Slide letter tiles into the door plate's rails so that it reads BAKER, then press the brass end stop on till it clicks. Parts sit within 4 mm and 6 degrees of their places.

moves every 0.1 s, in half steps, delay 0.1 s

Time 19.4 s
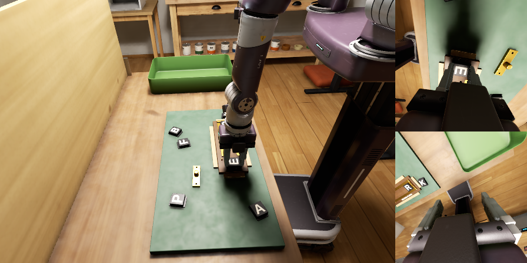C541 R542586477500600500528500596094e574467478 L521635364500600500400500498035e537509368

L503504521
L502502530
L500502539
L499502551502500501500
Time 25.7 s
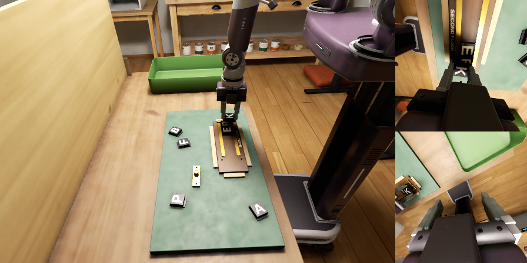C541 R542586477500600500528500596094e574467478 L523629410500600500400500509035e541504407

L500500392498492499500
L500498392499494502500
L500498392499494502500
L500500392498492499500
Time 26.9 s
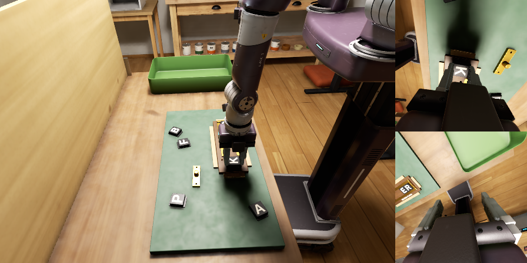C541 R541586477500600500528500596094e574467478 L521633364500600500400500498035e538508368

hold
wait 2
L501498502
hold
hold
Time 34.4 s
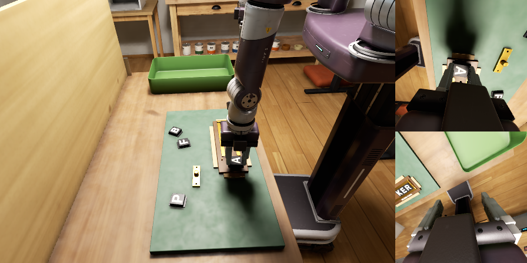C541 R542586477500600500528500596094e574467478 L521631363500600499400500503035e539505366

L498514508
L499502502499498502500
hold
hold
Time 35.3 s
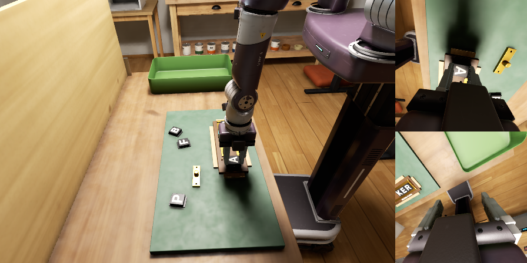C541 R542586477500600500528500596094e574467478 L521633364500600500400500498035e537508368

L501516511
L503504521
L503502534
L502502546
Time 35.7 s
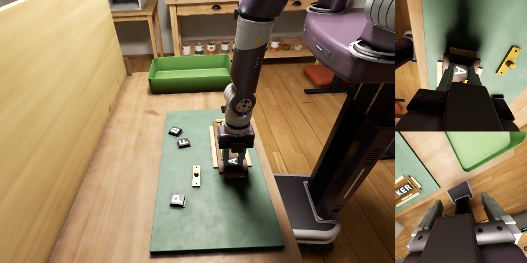C541 R542586477500600500528500596094e574467478 L521637366500600500400500498035e536511370

L499502564
L498502576
L501500566
L501500550
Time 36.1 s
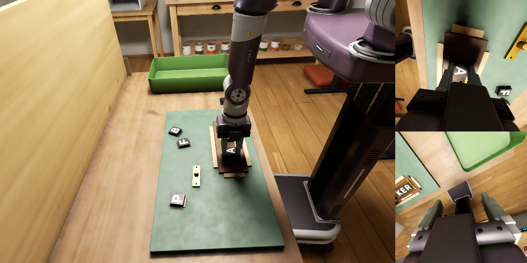C541 R542586477500600500528500596094e574467478 L520637379500600499400500497035e535511380

L502498530
L503498513
hold
L501498502
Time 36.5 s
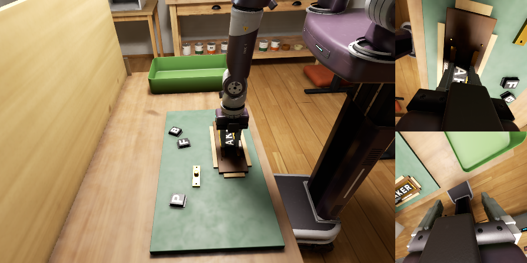C541 R542586477500600500528500596094e574467478 L520637386500600499400500498035e535511386

hold
hold
L501498502502500501515
hold
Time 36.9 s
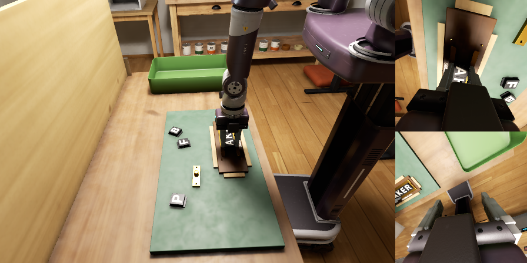C541 R542586477500600500528500596094e574467478 L520637386500600499400500498035e535511386

L501498502500500500500
hold
L502490501
L500472500
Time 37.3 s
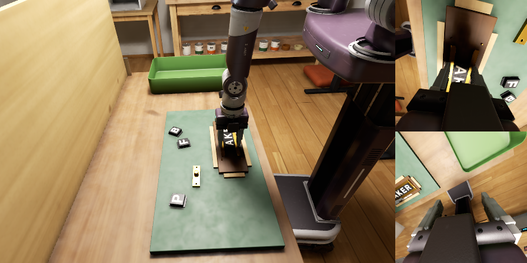C541 R542586477500600500528500596094e574467478 L520637387500600500400500498050e535511386

L478466511500508500500
L445478529500520500500
L417490540500528500500
L403498544500532500500
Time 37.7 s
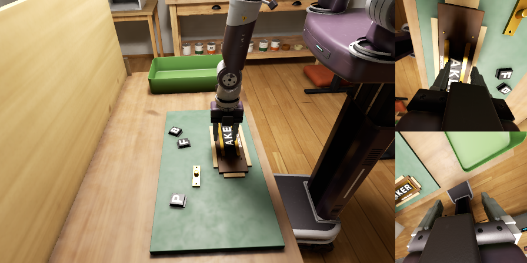C541 R542586477500600500528500596094e574467478 L514632389500600500400500505050e535507388

L401502546500534500500
L401504546500536500500
L403504544499534502500
L406504543499532502500
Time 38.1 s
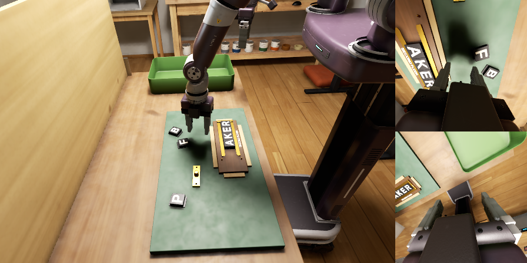C541 R541586477500600500528500596094e574467478 L492632400501600500405501531050e531517395

L419504538501524502500
L443502526501512502500
L469500514
L488500505
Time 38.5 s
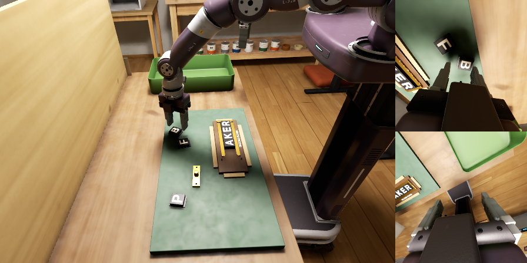C541 R541586477500600500528500596094e575467478 L475633408501600500412501547050e528532399

hold
hold
hold
hold
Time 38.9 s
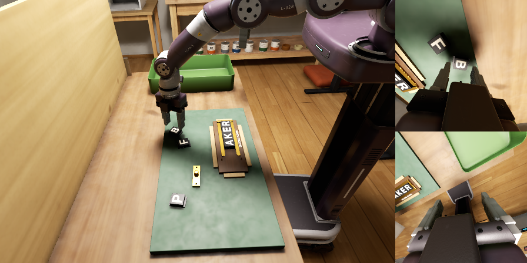C541 R542586477500600500528500596094e575467478 L473634409500600500412500547050e528534399

hold
hold
L504498499
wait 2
L502498499
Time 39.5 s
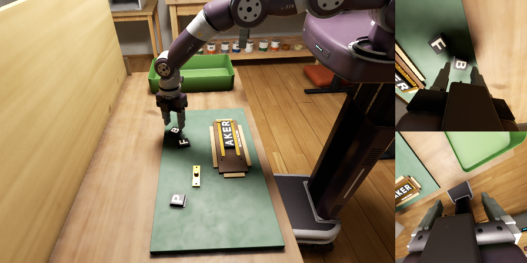C541 R542586477500600500528500596094e575467478 L473634409500600500412500547050e528534399

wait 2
L502508499
L502518499
L502522499
L502520499
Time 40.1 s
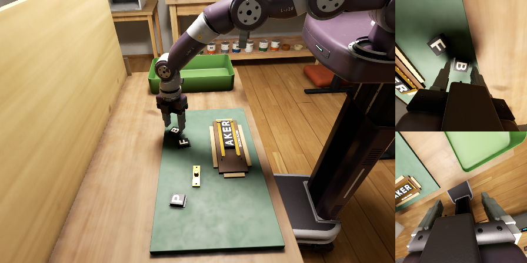C541 R542586477500600500528500596094e574467478 L473636409500600500412500547050e528536399

L502512499
L502504501
L502500501
hold
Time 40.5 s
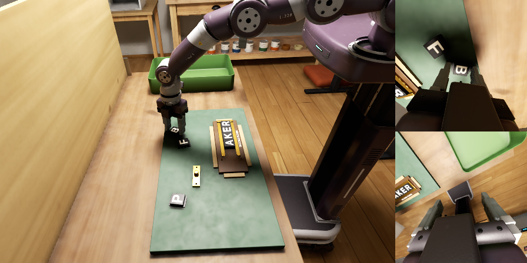C541 R542586477500600500528500596094e575467478 L473639409500600500412500547050e528540399

L502498499500502500474
hold
hold
L502498501
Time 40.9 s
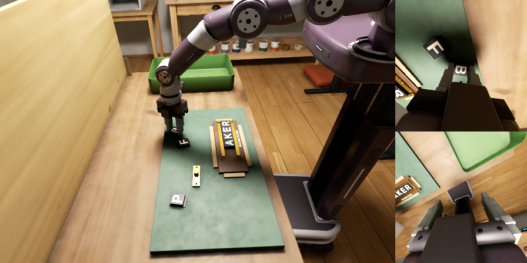C541 R542586477500600500528500596094e574467478 L473639409500600500412500548035e528540399

L502496501
L502482501
L505466497500498500500
L524454481500492500500
L545450462500486500500
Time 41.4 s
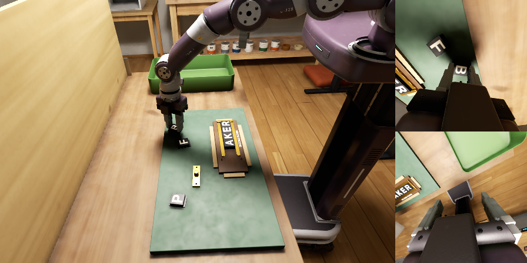C541 R541586477500600500528500596094e574467478 L474635408500600500411500546035e528536399

L565466445500482500500
L576488431501478498500
L579498430501476498500
L577500430499476498500
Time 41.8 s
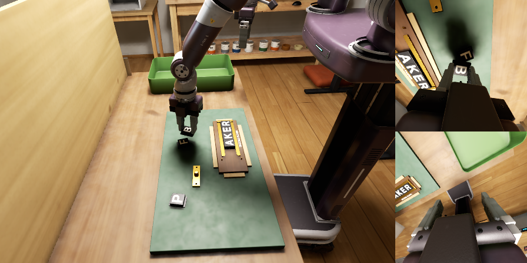C541 R542586477500600500528500596094e574467478 L488629395499600501405499533035e530517392

L579500430499476498500
L581498429500476500500
L581498429500476500500
L579500430499476498500
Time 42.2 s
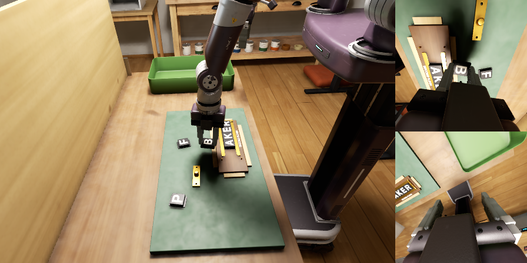C541 R542586477500600500528500596094e574467478 L505629379499600501401499515035e534509382

L576502431499478498500
L570506438498480499500
L546516459498486499500
L521524483
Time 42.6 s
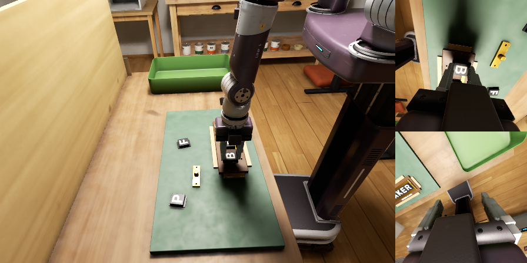C541 R542586477500600500528500596094e574467478 L519630366500600500400500500035e538505370

L507518496
hold
L502498501
hold
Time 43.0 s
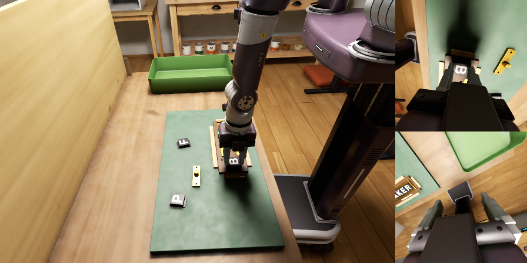C541 R541586477500600500528500596094e574467478 L521633364500600499400500498035e538508368

hold
hold
hold
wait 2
L501498502
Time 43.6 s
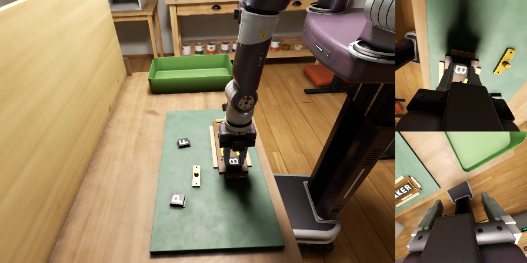C541 R542586477500600500528500596094e574467478 L521633364500600500400500498035e538508368

hold
hold
hold
L501510502
L500520508
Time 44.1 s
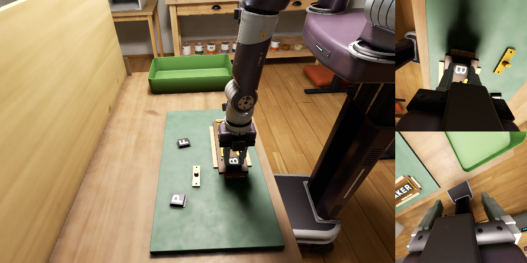C541 R542586477500600500528500596094e574467478 L521633364500600500400500498035e538508368

L500514516
L501504525
L502502538502500501500
L503502544
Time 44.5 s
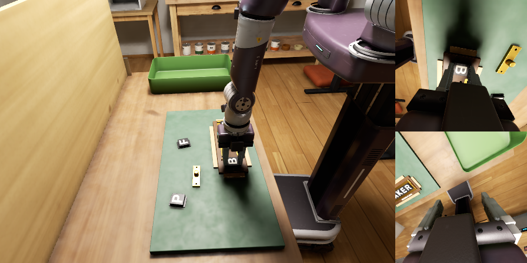C541 R542586477500600500528500596094e574467478 L520636367500600499400500498035e537510371

L500502546
L499502543
L502500532
L502500517
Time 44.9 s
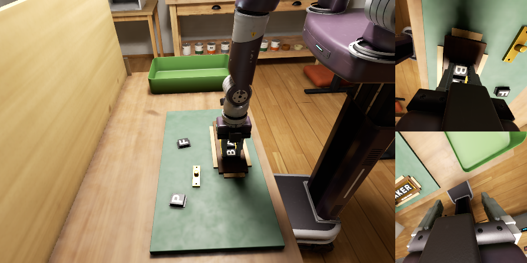C541 R542586477500600500528500596094e574467478 L520636376500600500400500498035e536510378

hold
hold
hold
hold
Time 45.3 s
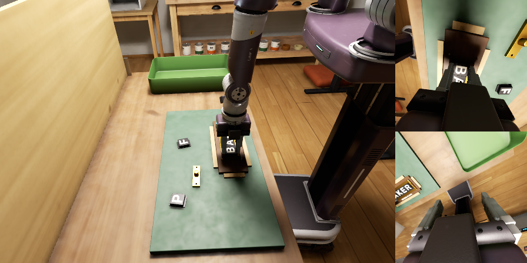C541 R542586477500600500528500596094e574467478 L520636378500600500400500498035e536510379

L501500502500500500515
hold
hold
hold
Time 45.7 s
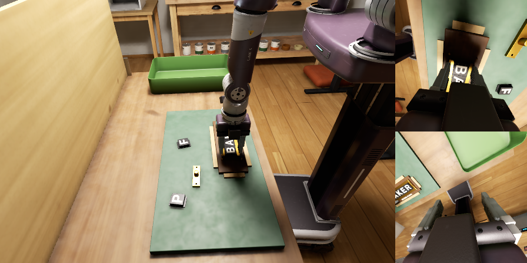C541 R542586477500600500528500596094e574467478 L520637378500600500400500498050e536511380

L502488499
L501472498500502500500
L486468490500526500500
L466478474500564500500
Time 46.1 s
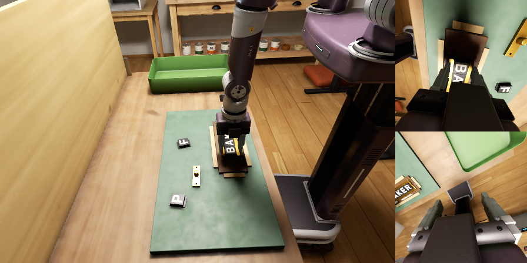C541 R542586477500600500528500596094e574467478 L520634378500600500400500499050e536508380

L450490462500590500500
L444500456498600499500
L442502455498604501480
L442504455499604502500
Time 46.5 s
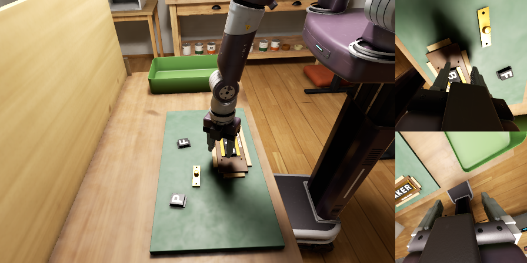C541 R542586477500600500528500596094e574467478 L510632371500600500417500556050e535509375

L444504456498602499500
L443502458498600499500
L448502461498580501500
L460502471499546502500
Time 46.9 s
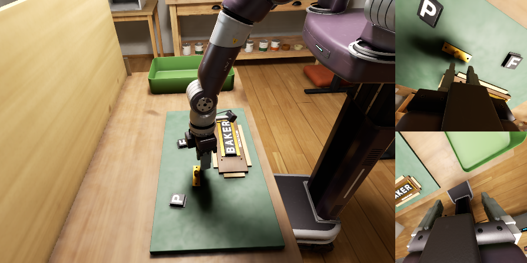C541 R542586477500600500528500596094e574467478 L496633362501600500481500598030e533516369

L476500481499518502500
hold
L500498500
hold
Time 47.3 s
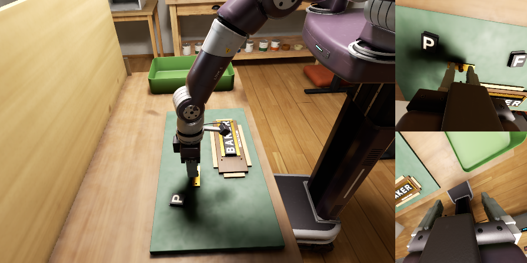C541 R541586477500600500528500596094e574467478 L490633357500600500503500600030e532520367

hold
hold
L504508501
L508520502
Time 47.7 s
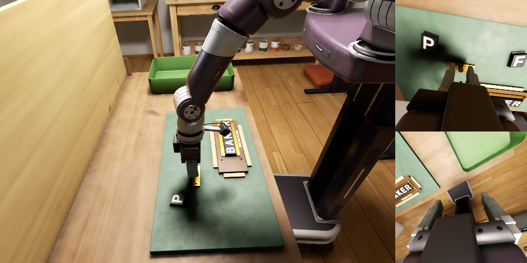C541 R542586477500600500528500596094e574467478 L490634357500600500503500600030e532520367

L510524503
L507522504
L505514503
L504506501500498500470
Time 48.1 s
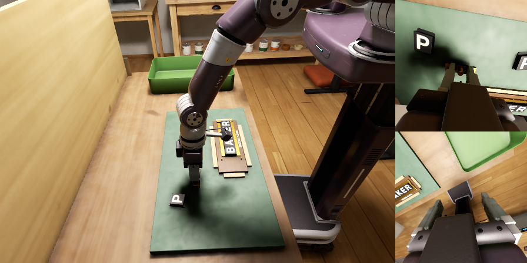C541 R542586477500600500528500596094e574467478 L492639357500600500503500600030e531524367

hold
hold
hold
L502494501
L502480501
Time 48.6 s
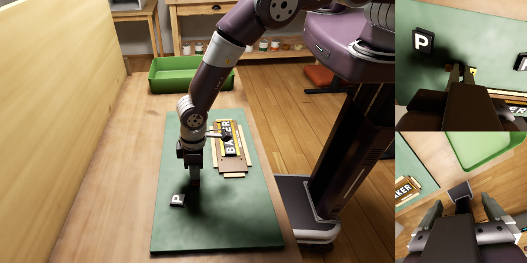C541 R542586477500600500528500596094e574467478 L492640357500600500502500600013e531525367

L504462501500494500500
L516452509500464500500
L531452515500428500500
L550466524500406500500
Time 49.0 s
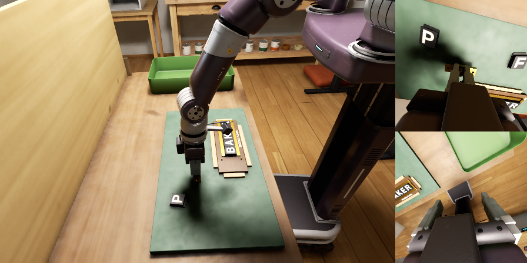C541 R541586477500600500528500596094e574467478 L493633358500600500490500599013e532518367

L566484530502398501500
L572494534502396501500
Re498498499 L572498534502396499500e507472512
L570498531502398499500
